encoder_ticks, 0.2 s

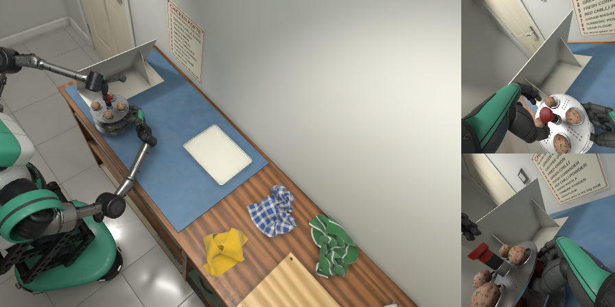R joints 57 8 -34 68 95 -57 18, 582 120 103, -45 86 -25, 89 46 0, 29, tips 15 16 124, 15 77 126, 6 44 74, -10 40 65, -22 40 58. L joints 146 22 -121 90 99 -104 120, 532 153 245, 2 3 -100, -37 -93 -4, 56, tips 15 -12 124, 24 -82 126, 6 -83 125, -10 -40 66, -21 -39 60. Torso joints 206. Base. Camera 226 -820 1354, 42 31 -85, 74 -65 13
2692,2134,1657,2823,3128,1402,2251,29,15,16,124,15,77,126,6,44,74,-10,40,65,-22,40,58,3714,2296,676,3070,3175,868,3409,56,15,-12,124,24,-82,126,6,-83,125,-10,-40,66,-21,-39,60,206,0,0,2048

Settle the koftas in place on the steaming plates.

2691,2136,1657,2827,3128,1402,2254,29,15,16,124,15,78,126,6,44,74,-10,40,66,-21,39,59,3714,2296,676,3070,3175,868,3409,56,15,-12,124,24,-82,126,6,-83,125,-10,-40,66,-21,-39,60,206,0,0,2048
